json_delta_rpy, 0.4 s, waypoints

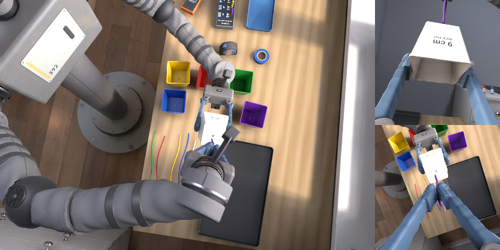R 609 -3 474, -9 38 -92, 97 22 0, 2. L 579 78 278, 35 -82 46, -92 -39 0, 83. Camera 592 -81 1211, -9 13 -99, 83 56 0

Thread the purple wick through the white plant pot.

{"right": {"position": {"x": 0.1, "y": 0.3, "z": 0.0}, "rotation": {"roll": 0.0, "pitch": -0.1, "yaw": -0.5}, "grip": 0.04}, "left": {"position": {"x": 0.2, "y": -0.5, "z": -0.1}, "grip": 0.59}}
